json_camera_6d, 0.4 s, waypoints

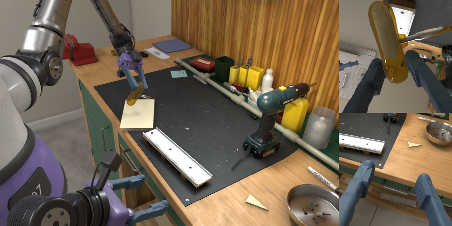R -41 155 566, 63 4 78, 63 55 -54, 56. L -105 -92 1038, 36 86 -36, 65 5 76, 28. Camera 1513, 0 -83 -55
{"right": {"position": [-0.041, 0.155, 0.566], "rotation": [0.454, -0.831, -0.321, 0.635, 0.554, -0.538], "gripper": 0.056}, "left": {"position": [-0.105, -0.092, 1.038], "rotation": [-0.671, 0.504, 0.544, 0.650, 0.048, 0.758], "gripper": 0.028}}

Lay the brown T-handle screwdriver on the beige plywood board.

{"right": {"position": [-0.041, 0.155, 0.566], "rotation": [0.454, -0.831, -0.321, 0.635, 0.554, -0.539], "gripper": 0.056}, "left": {"position": [-0.111, -0.101, 1.051], "rotation": [-0.335, 0.359, 0.871, 0.871, -0.236, 0.431], "gripper": 0.000}}
